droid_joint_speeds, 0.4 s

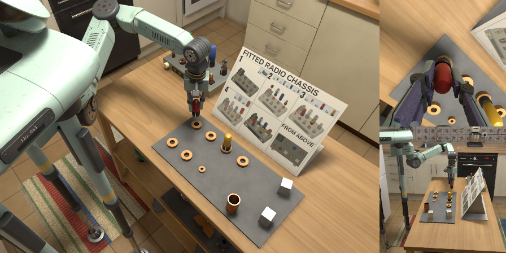R joints -19 108 83 120 71 87 56, 517 -284 117, 0 0 -100, 37 -93 0, 25. Torso joints 617. Base. Camera -177 -581 908, 57 27 -77, 42 -91 0

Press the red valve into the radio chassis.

[-0.34, -0.09, -0.14, -0.28, 0.01, 0.24, 1.00, 0.87, 0.000, 0.000, 0.000, 0.000]
